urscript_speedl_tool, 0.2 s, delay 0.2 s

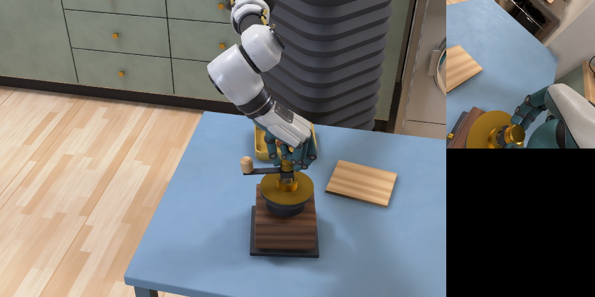R 108 706 869, -1 100 1, 98 1 -20, 23, tips 15 26 124, 24 64 125, 7 64 125, -10 40 66, -21 39 59. Base. Camera 902, -2 61 79, 100 3 0

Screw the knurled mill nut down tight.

speedl(in_tool([0.000, 0.000, 0.000, 0.00, 0.00, 0.00]), a=5)
rq_move(238)
set_thumb([0.004, 0.034, -0.005])
set_index([-0.004, 0.006, -0.003])
set_middle([0.000, 0.009, 0.001])
set_ring([0.000, 0.000, 0.000])
set_little([0.000, 0.000, 0.000])
set_base([0.000, 0.000, 0.00])
